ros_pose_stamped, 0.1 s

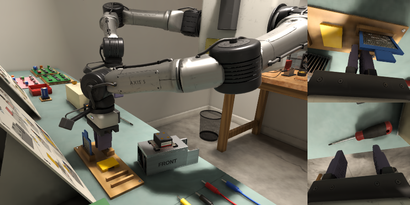R 439 -245 110, 0 0 -100, 1 -100 0, 56. L 601 -8 46, 0 0 -100, -1 -100 0, 8. Camera 826 508 368, -58 -74 -34, -80 60 3
right_pose: {position: {x: 0.4395, y: -0.2453, z: 0.1102}, orientation: {x: 1.000, y: 0.004, z: 0.001, w: 0.001}}
right_gripper: {position: 0.0564}
left_pose: {position: {x: 0.6013, y: -0.0079, z: 0.0464}, orientation: {x: 1.000, y: -0.005, z: -0.001, w: 0.001}}
left_gripper: {position: 0.0079}

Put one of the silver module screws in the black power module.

right_pose: {position: {x: 0.4401, y: -0.2452, z: 0.1102}, orientation: {x: 0.994, y: -0.113, z: 0.001, w: -0.002}}
left_pose: {position: {x: 0.5919, y: 0.0066, z: 0.0780}, orientation: {x: 1.000, y: -0.018, z: 0.001, w: 0.001}}
left_gripper: {position: 0.0055}
